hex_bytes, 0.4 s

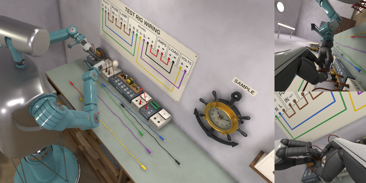R -155 968 1150, -42 31 85, 90 0 44, 1, tips 18 34 106, 19 56 108, 6 44 65. L -159 946 1150, 66 74 -12, -39 48 79, 11, tips 15 -28 124, 15 -65 125, 6 -44 74. Base. Camera 1136, 10 73 67, 99 -13 0

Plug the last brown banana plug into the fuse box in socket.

800800800800800800FFF8008008008008008008008008007FD7FE7FA7E07E7822F7A8017E0800808849802800800800800800800
